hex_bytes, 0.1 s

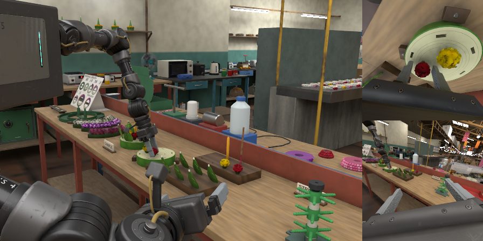R 24 274 564, 37 7 93, 88 -35 -33, 110. L -118 477 1418, 33 94 -9, 26 0 97, 49. Camera 1397, 0 23 97, 100 -1 0

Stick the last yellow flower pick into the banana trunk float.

8008007FF8008008000007F08027D28008008008EC
